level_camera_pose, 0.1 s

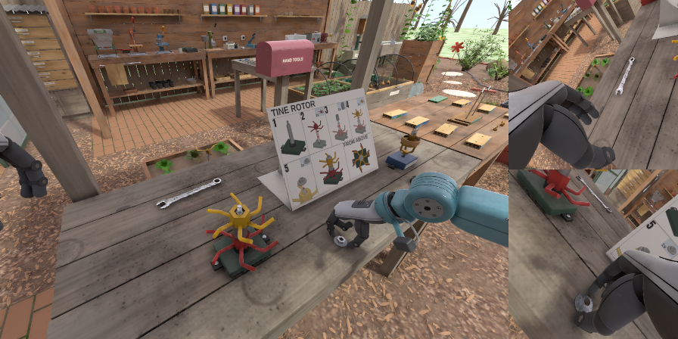R 219 443 337, -1 100 0, -71 -1 71, 20, tips 15 22 124, 15 71 126, 6 44 74. L -315 198 202, 0 100 0, 6 0 -100, 49, tips 15 -15 124, 21 -78 125, 4 -79 125. Base. Head -4 35. Camera 460, 0 57 82, 100 0 0
R555611334499600500429499571020t500500500i500500500m500500500 L421549300500600500506500400049t500500500i500500500m500500500 B500500500 E500500

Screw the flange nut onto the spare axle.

R555612334499600500429499571020
